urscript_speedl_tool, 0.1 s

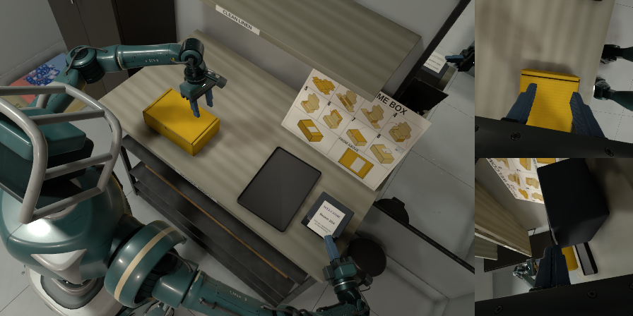R 372 1015 338, -21 5 98, -2 100 -5, 0. L -26 897 722, 16 98 -13, -65 1 -76, 50. Base. Camera 1095, 8 85 51, 100 -9 0

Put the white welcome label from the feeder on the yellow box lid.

speedl(in_tool([-0.012, -0.059, -0.005, 0.00, 0.00, 0.00]), a=5) # right
rq_move(254) # right
speedl(in_tool([-0.022, -0.003, -0.003, 0.00, 0.00, 0.00]), a=5) # left
rq_move(139) # left
set_base([0.000, 0.000, 0.00])
